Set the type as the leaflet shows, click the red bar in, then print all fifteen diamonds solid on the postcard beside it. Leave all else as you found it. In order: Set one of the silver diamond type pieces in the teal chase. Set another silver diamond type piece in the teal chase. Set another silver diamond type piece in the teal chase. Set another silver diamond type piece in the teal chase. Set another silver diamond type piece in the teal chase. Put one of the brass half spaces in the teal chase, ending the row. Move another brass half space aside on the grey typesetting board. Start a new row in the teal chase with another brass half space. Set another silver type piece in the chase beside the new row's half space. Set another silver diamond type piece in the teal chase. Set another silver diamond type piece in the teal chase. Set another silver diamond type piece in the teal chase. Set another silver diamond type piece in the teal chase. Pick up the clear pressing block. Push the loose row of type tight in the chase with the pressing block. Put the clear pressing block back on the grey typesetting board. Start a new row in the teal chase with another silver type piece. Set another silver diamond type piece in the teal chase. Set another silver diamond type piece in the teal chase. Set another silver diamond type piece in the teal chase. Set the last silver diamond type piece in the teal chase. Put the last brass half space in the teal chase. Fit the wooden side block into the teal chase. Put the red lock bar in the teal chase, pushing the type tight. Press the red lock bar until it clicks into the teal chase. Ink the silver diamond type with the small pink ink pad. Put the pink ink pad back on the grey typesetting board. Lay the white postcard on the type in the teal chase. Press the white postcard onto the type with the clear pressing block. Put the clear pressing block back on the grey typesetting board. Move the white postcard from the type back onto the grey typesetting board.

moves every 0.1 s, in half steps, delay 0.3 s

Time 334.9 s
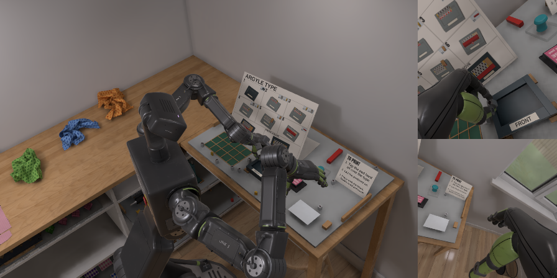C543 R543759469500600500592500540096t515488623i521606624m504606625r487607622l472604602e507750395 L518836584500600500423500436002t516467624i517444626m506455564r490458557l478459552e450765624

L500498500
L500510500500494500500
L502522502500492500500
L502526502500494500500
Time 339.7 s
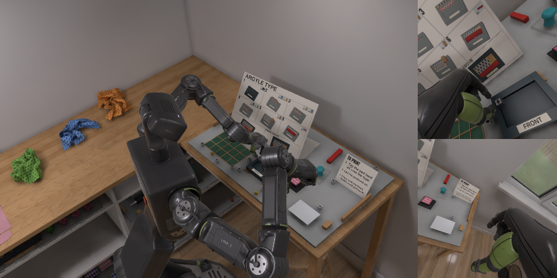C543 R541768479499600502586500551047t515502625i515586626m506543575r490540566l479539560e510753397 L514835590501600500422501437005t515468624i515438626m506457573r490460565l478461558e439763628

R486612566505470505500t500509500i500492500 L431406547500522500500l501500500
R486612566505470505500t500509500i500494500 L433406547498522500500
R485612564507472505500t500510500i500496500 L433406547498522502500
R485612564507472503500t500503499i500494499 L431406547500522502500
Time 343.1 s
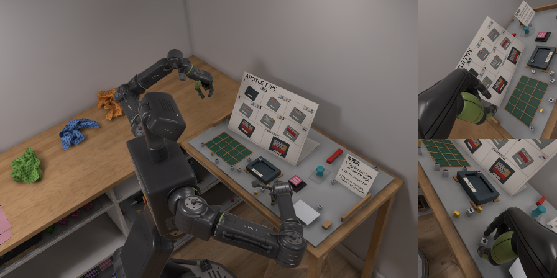C543 R526848528480598506531500595012t515528624i516566625m506543575r490540566l478539560e528783428 L464778626500600500401500486005t515468625i515438626m506457574r490460565l479461559e376771625

Rt500506500i500496500
hold
Rt500506500i500496500
Rt500505500i500496500
Rt500505500i500496500
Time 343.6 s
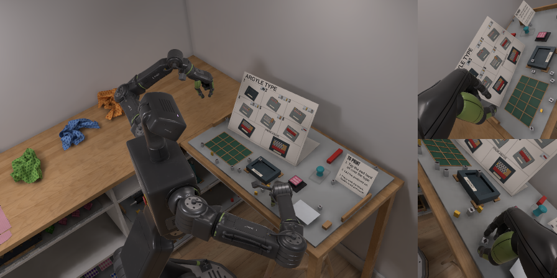C543 R526848528480598506530500595008t515531625i516564625m506543574r490540566l478539560e528783428 L464778626500600500401500486005t515468625i515438626m506457574r490460565l479461559e376771625

Rt500505500i500495500
Rt500503499i500498499
Rt501507497i501494497m500500497r500500498l501500498
Rt501508497i501493498r500500497
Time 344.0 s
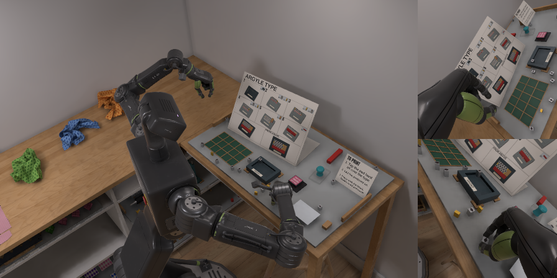C543 R526848528480598506530500595001t515536625i516560626m506543574r490540566l478539560e528783428 L463778626500600500401500486005t515468625i515438626m506457574r490460565l479461559e376771625

Rt501508497i501492498m500500497l501500497
Rm500500497r500500497
Rm500500497r500500497l500500498
Rm500500497r500500497l500500498
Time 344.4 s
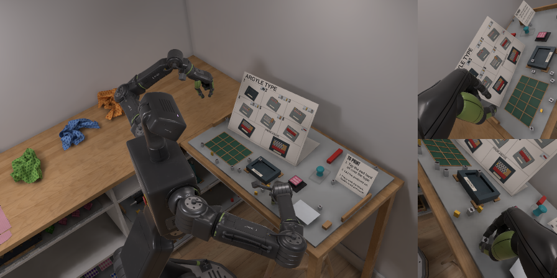C543 R526848528480598506530500595000t515537624i516560625m506544572r490540564l479539558e528783428 L464778626500600500401500486005t515468625i515438626m506457574r490460565l479461559e376771625

R500494498
R500478498m500500497r500501497l501501498
R499458504500502500500
R493448530500512500500
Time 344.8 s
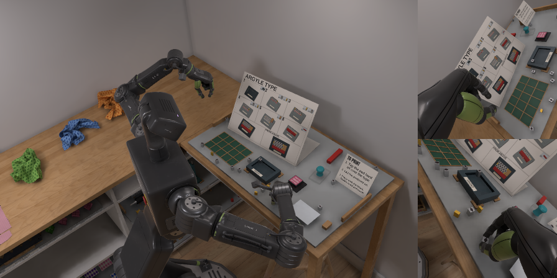C543 R526848528480598506530500595000t515536624i516559625m506544569r490540561l479539556e528783428 L463778626500600500401500486005t515468625i515438626m506457574r490460565l479461559e376771625

R488446559500522500500m500501498r499501499l500501499
R484450582500528500500
R483454597502532500500
R481464605502532500500
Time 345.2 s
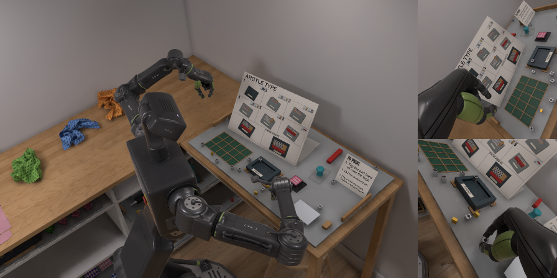C543 R525840532481598507536500593000t515536624i516559625m506544566r490541558l479540553e530780433 L463778625500600500401500486005t515468625i515438626m506457574r490460565l479461559e376771625

R481472607500532500500
R481484605500532500500
R481496599502532498500
R483510584502528498500
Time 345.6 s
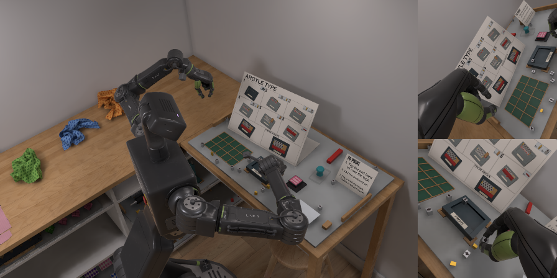C543 R522832554483598511556500583001t515536624i516559625m506545565r490542558l479541553e533781456 L464778626500600500401500486005t515468625i515438626m506457574r490460565l479461559e376771625

R486518566500524500500
R490522547500518500500
R494522532502512500500
R497512515
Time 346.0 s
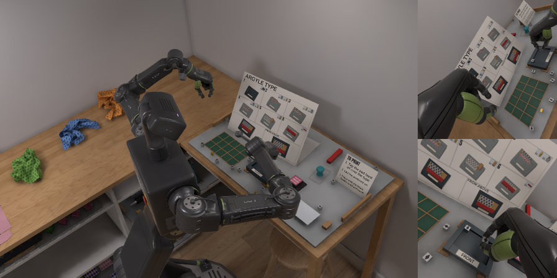C543 R519832574486598514572500569001t515536624i516559625m506545565r490542558l479541553e528783478 L463778626500600500401500486005t515468625i515438626m506457574r490460565l479461559e376771625

hold
hold
R499498496
hold
